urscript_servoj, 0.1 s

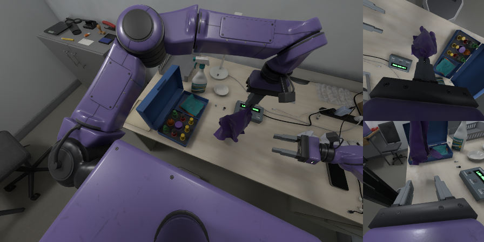R joints 62 86 97 103 133 78 -124, 424 -274 196, 0 91 -41, 100 0 0, 55. L joints 118 0 77 74 91 105 -131, 456 -91 332, -5 -1 -100, -22 98 0, 3. Torso joints 750. Base. Head 25 62. Camera 109 27 697, 43 20 -88, 42 -91 0
servoj([1.0905, 1.4989, 1.6920, 1.7945, 2.3155, 1.3687, -2.1611]) # right
rq_move(106) # right
servoj([2.0637, -0.0017, 1.3394, 1.2944, 1.5840, 1.8334, -2.2805]) # left
rq_move(248) # left
set_torso([0.750])
set_base([0.000, 0.000, 0.0000])
set_head([0.4347, 1.0822])

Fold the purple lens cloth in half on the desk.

servoj([1.0925, 1.4910, 1.6914, 1.7948, 2.3106, 1.3703, -2.1589]) # right
servoj([2.0546, -0.0065, 1.3383, 1.2915, 1.5799, 1.8234, -2.3879]) # left
rq_move(253) # left
